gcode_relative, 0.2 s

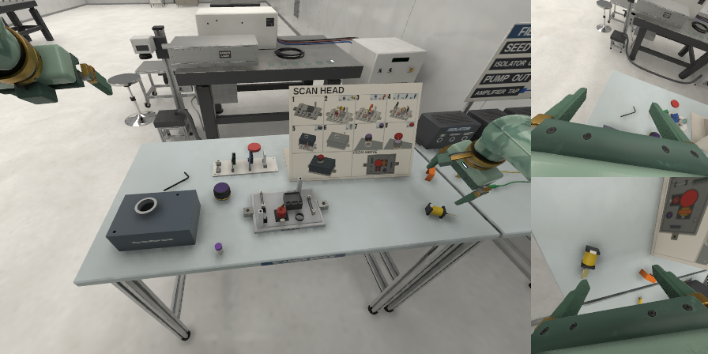R 617 -470 89, 31 -7 -95, 90 35 27, 110. L 538 405 355, 72 27 -64, 35 -94 -1, 110. Base. Camera 144 6 531, 72 5 -69, 7 -100 0

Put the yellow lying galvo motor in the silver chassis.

T1 G91 G1 X-11.3 Y4.2 Z4.7 A3.3 B4.8 C-9.2 S110.0
